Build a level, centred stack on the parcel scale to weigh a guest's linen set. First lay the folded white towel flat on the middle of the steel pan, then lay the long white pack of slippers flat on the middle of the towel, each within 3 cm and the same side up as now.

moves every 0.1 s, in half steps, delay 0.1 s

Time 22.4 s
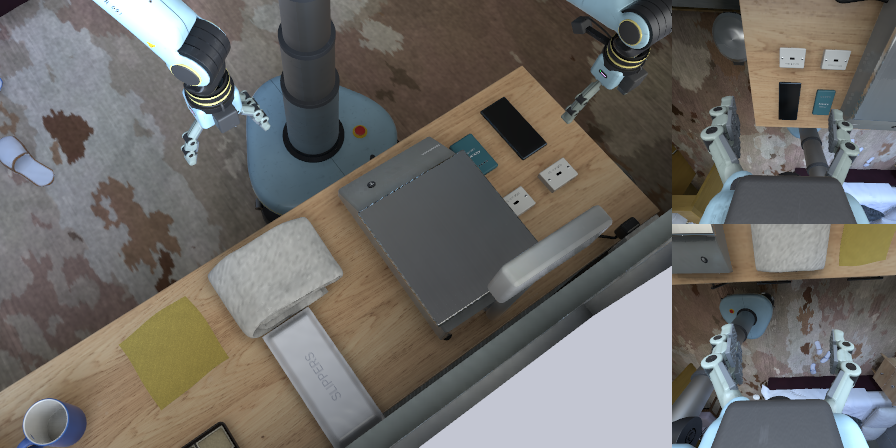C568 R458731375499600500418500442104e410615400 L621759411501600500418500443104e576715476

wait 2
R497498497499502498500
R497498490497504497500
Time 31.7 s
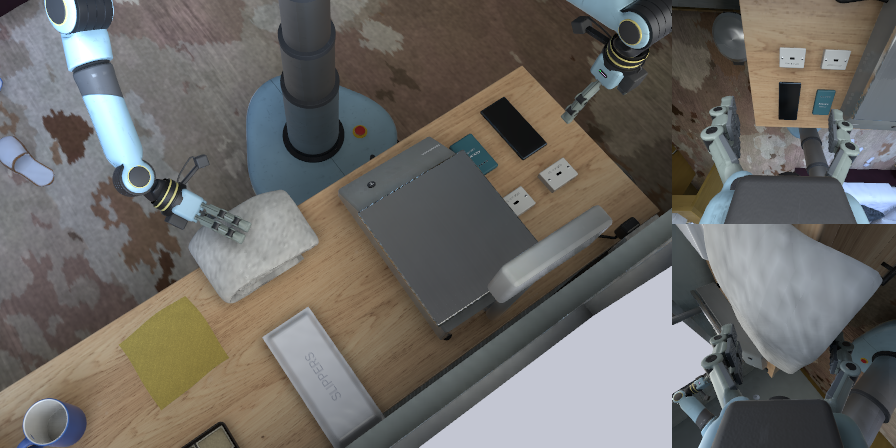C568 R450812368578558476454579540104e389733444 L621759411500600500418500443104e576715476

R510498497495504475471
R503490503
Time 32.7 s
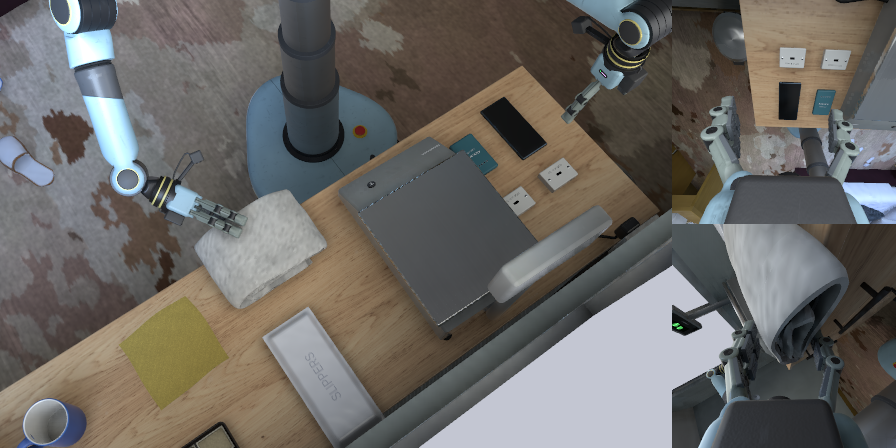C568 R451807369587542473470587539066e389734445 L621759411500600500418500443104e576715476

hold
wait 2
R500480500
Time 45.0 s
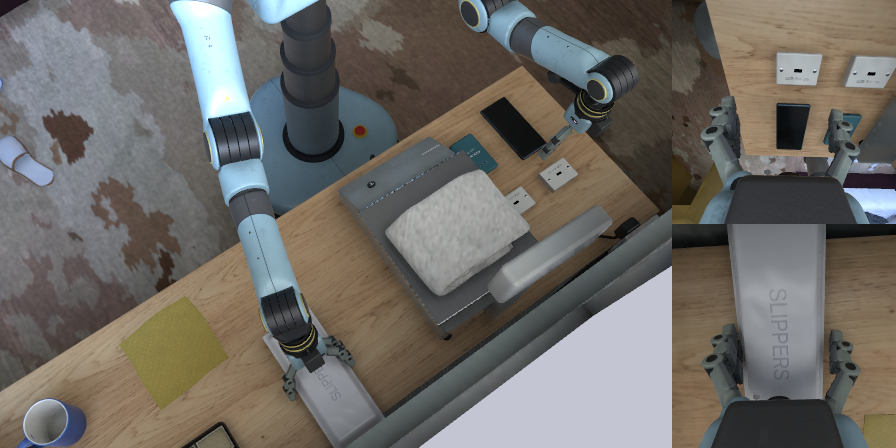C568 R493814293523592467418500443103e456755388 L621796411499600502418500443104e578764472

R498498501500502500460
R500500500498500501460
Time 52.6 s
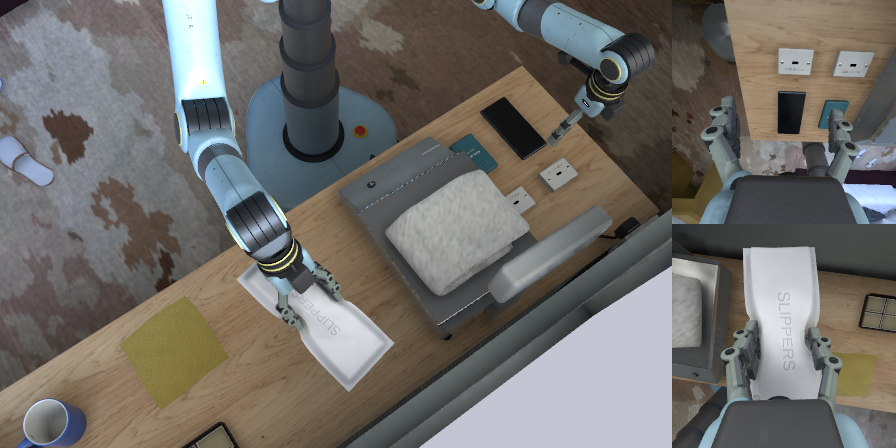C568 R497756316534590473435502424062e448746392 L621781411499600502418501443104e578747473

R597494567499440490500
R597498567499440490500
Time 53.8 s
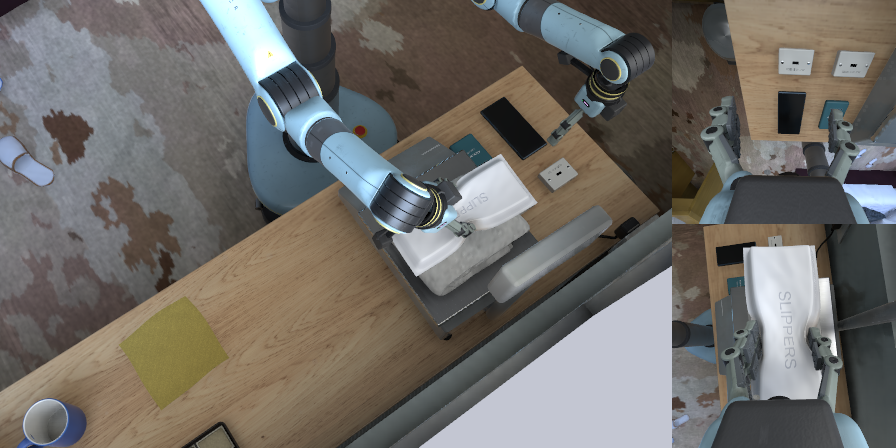C568 R556757357549581533555500417062e485735400 L621781411499600502418501443104e578747473

R504544502
R500540500
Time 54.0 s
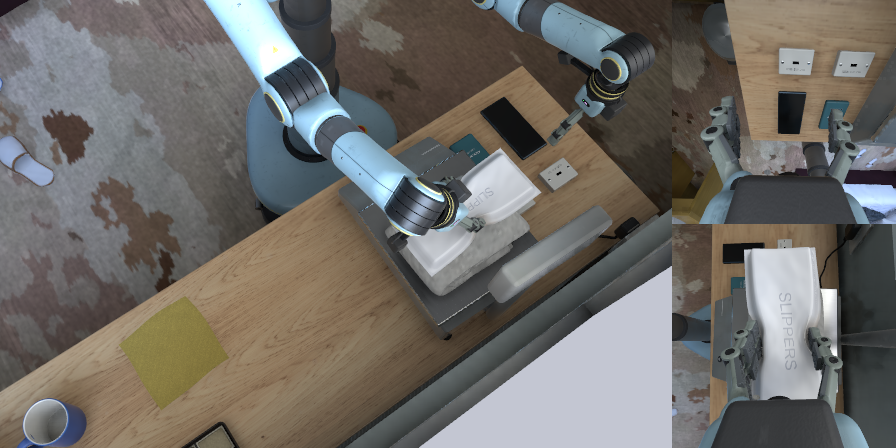C568 R557761358548581534558500419062e485735400 L621781411499600502418500443104e578747473

R498538501
R498534501497502500540
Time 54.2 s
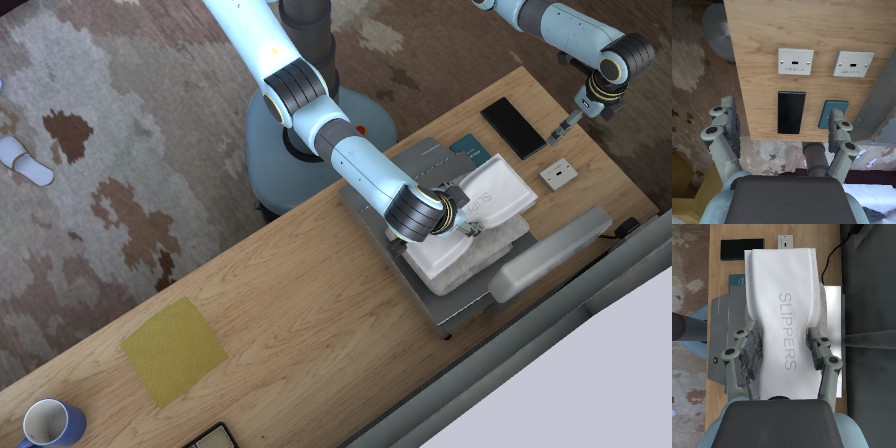C568 R557765358548581535558500419062e485736401 L621781411499600502418501443104e578747473

R497520500497500500540
R500504500500500500535
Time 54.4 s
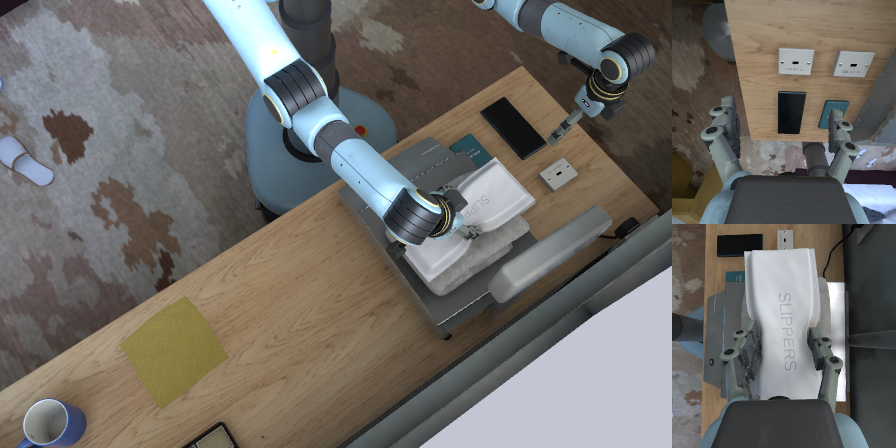C568 R557770358548581534558500418074e484739402 L621781411499600502418500443104e578747473

hold
hold
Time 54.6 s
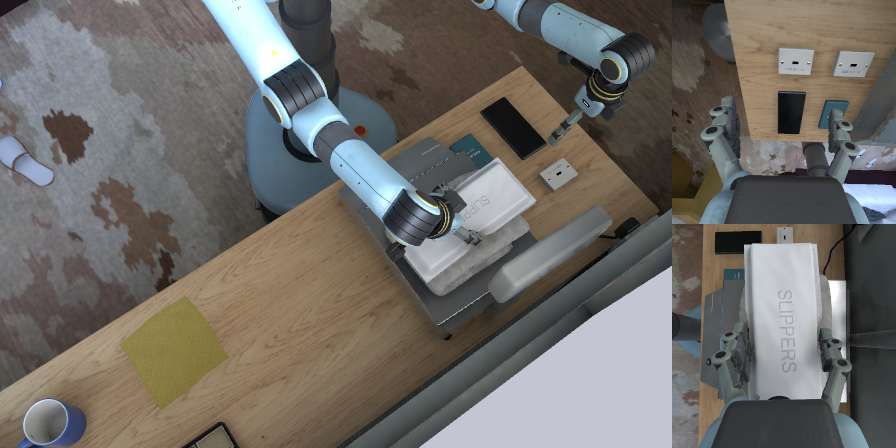C568 R557770358548581534558500419097e484738402 L621781411499600502418500443104e578747473

R498500501
hold
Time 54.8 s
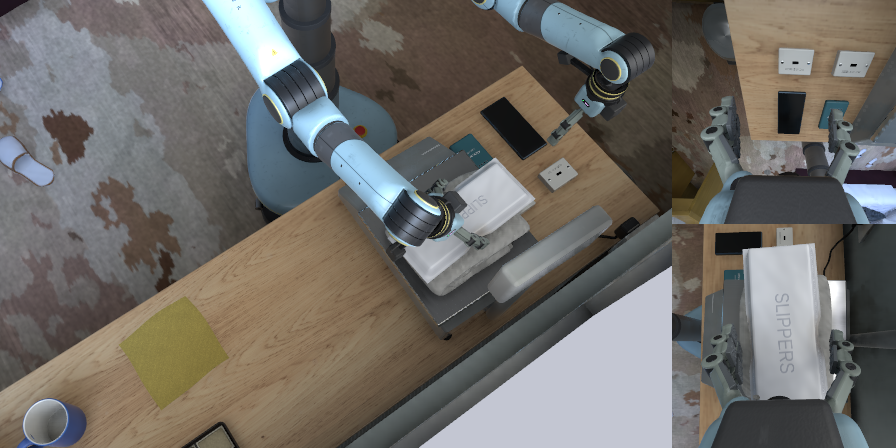C568 R557770358548581534558500418104e484738402 L621781411499600502418500443104e578747473

hold
hold
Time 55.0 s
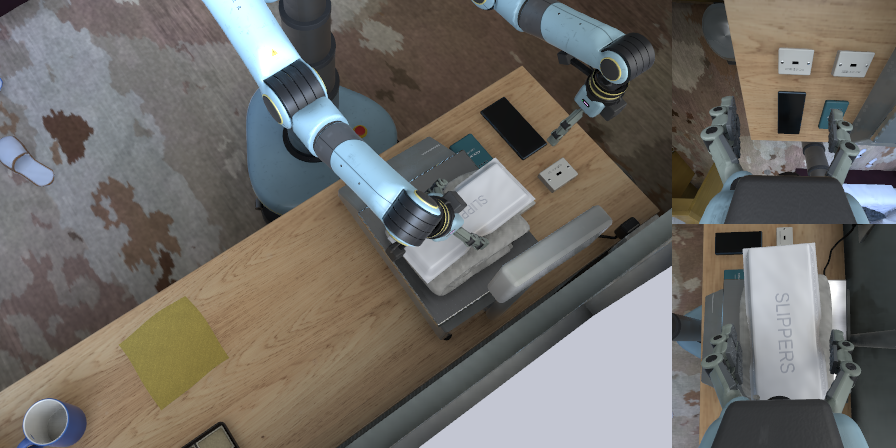C568 R557770358548581534558500418104e484739402 L621781411499600502418500443104e578747473

R497478500
R495454497
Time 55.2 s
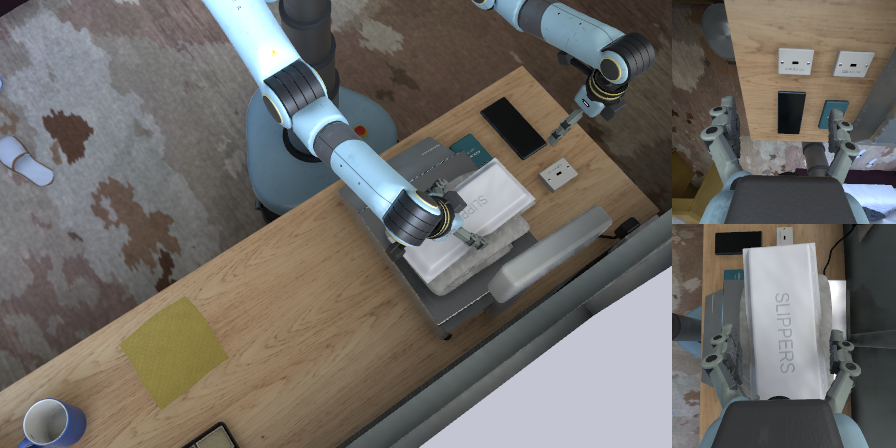C568 R557770358548581534558500418104e484739402 L621781411499600502418500443104e578747473

R493436495
R493430498
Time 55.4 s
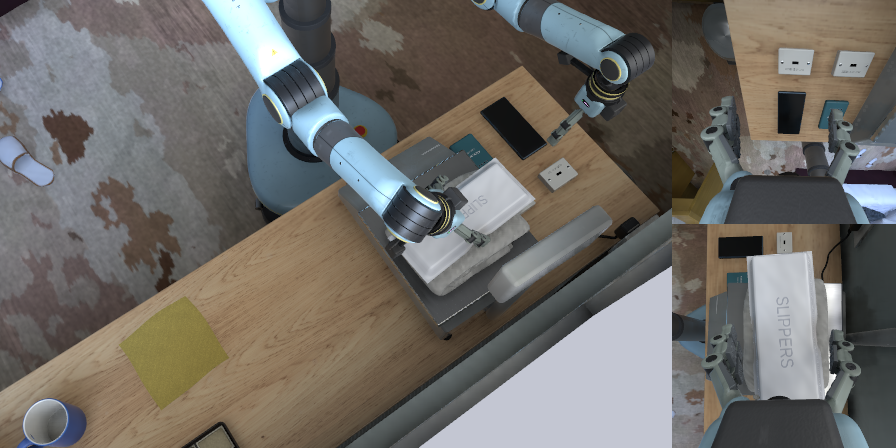C568 R557762357548581534558500418104e484736400 L621781411499600502418500443104e578747473

R494422500
R497420500
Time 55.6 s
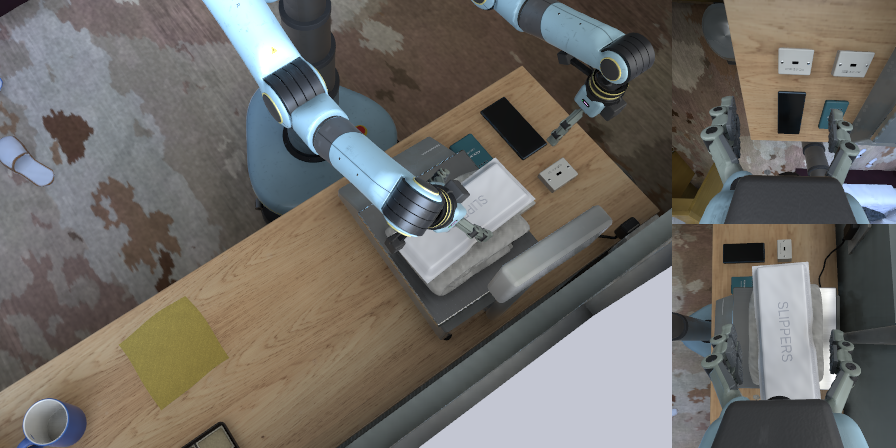C568 R556754357548581534558500418104e485733399 L621781411499600502418500443104e578747473

R498432501
R498450501
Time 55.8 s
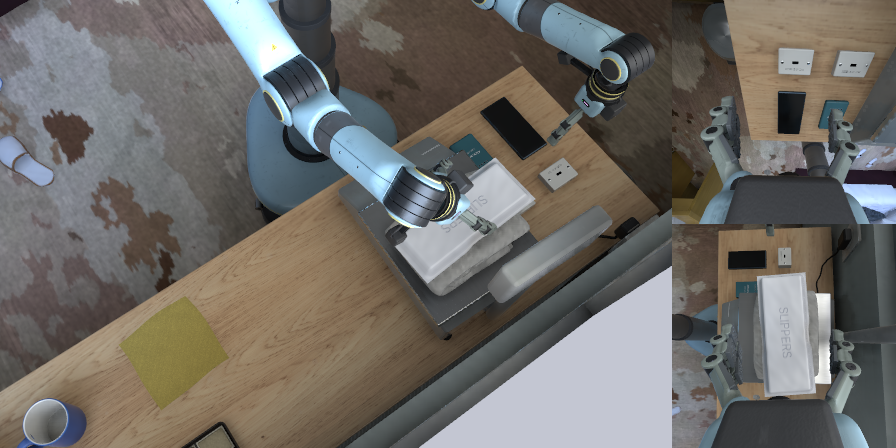C568 R556748357548581534557500418104e485731398 L621781411499600502418500443104e578747473

R500474500
R500492500
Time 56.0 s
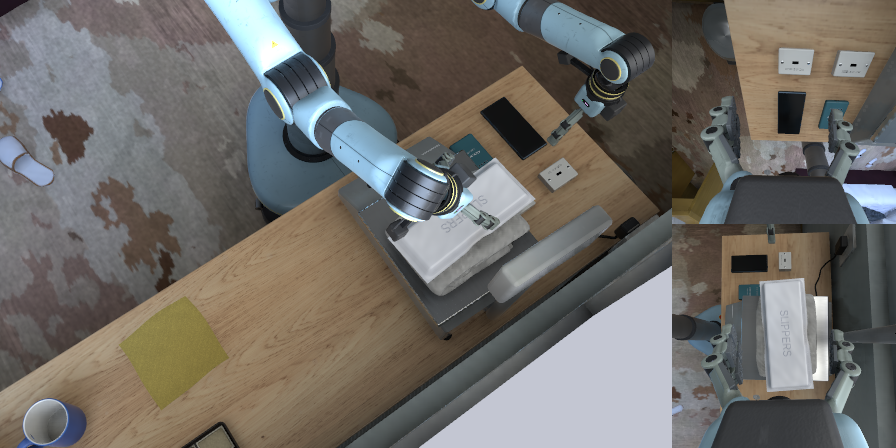C568 R556743357548581534558500418104e486727397 L621781411499600502418500443104e578747473

hold
hold
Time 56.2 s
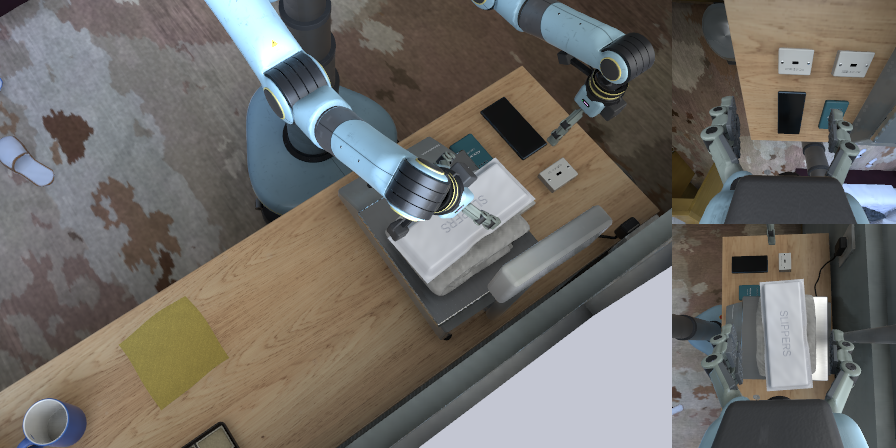C568 R556743357548581534558500418104e486727397 L621781411499600502418500443104e578747473

R500498503
hold
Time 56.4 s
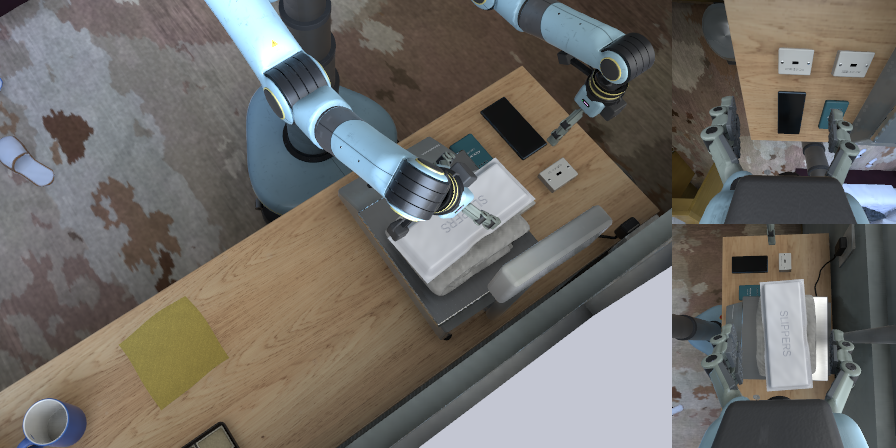C568 R556743357548581534558500418104e486727397 L621781411499600502418500443104e578747473

hold
hold
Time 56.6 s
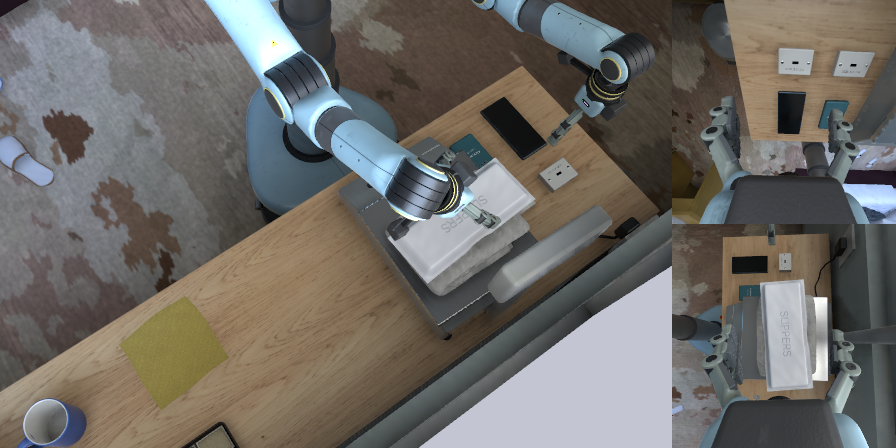C568 R556743357548581534558500418104e486727397 L621781411499600502418500443104e578747473

hold
hold
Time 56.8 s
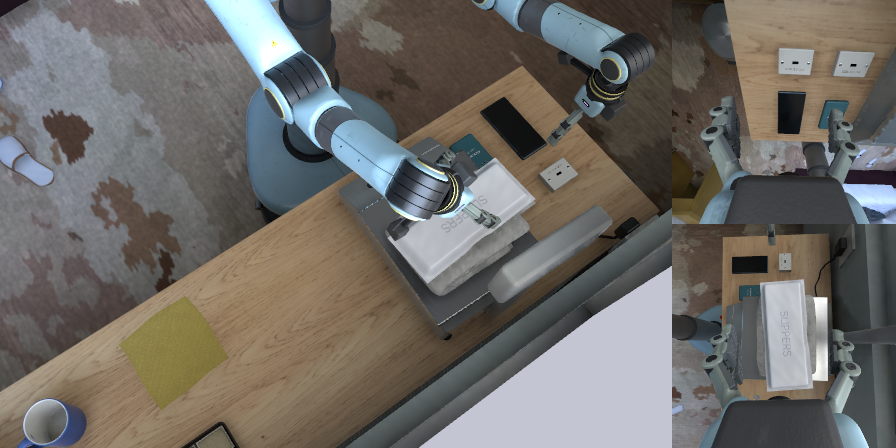C568 R556743357548581534558500418104e486727397 L621781411499600502418500443104e578747473

hold
hold
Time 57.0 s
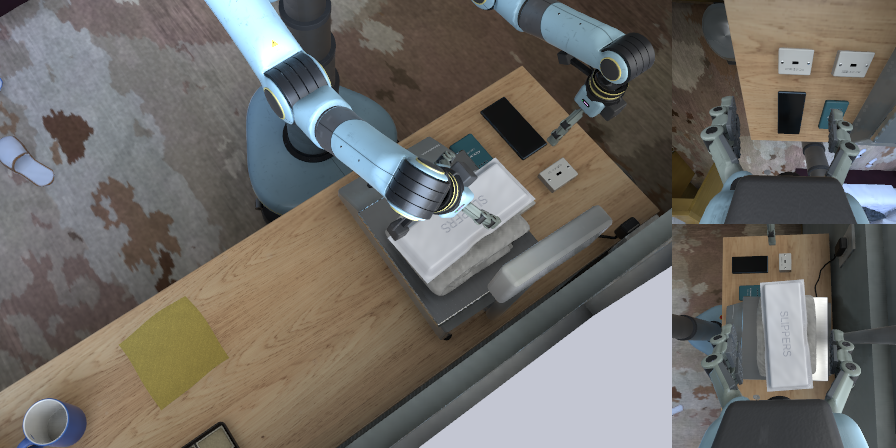C568 R556743357548581534558500418104e486727397 L621781411499600502418500443104e578747473

hold
hold
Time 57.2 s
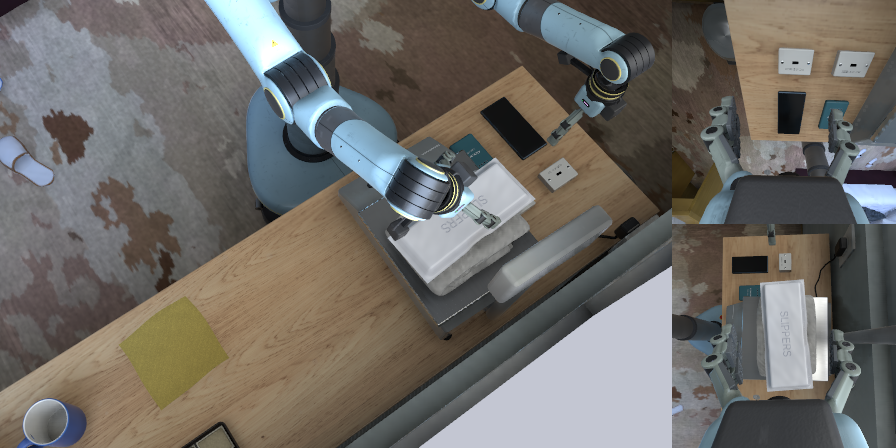C568 R556743357548581534558500418104e486727397 L621781411499600502418500443104e578747473

hold
hold
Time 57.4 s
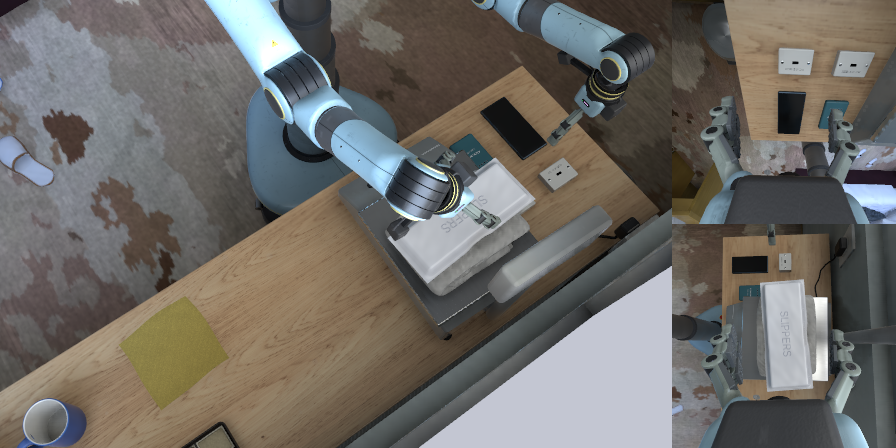C568 R556743357548581534558500418104e486727397 L621781411499600502418500443104e578747473

done
